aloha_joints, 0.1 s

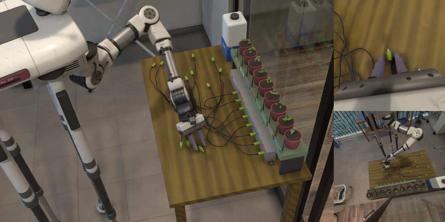R joints -26 100 122 128 -58 -26 -30, 548 -304 17, 2 -57 -82, -100 -5 1, 29. Torso joints 669. Base. Camera 37 -1233 1335, 27 64 -72, 88 -47 -10
[-0.449, 1.743, 2.127, 2.227, -1.019, -0.455, -0.530, 0.26, 0.669, 0.000, 0.000, 0.000]

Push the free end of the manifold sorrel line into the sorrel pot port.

[-0.450, 1.743, 2.128, 2.227, -1.019, -0.454, -0.529, 0.00, 0.669, 0.000, 0.000, 0.000]
